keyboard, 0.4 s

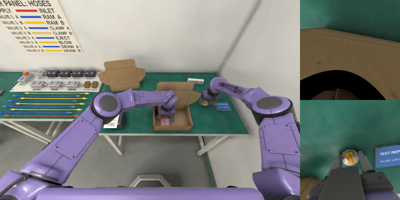R 402 685 509, 0 100 8, 100 0 0, 52. L 100 684 382, 0 100 0, 100 0 -1, 69. Base. Head 0 52. Camera 699, 0 79 62, 100 0 0

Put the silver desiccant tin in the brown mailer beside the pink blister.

R> x3 L> r17
